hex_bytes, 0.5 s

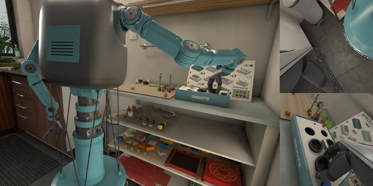R 449 167 848, 1 100 0, -13 0 99, 48, tips 16 15 125, 24 78 126, 6 78 125. L -596 563 921, -33 83 -45, -26 -54 -80, 96, tips 15 12 123, 21 -106 124, 4 -106 125. Base. Camera 1007, 1 23 97, 100 -4 0

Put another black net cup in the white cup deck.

7FB80380B8008008006A180179A80180385180180184D803800800800800800800000800800800800800800800800800800800800
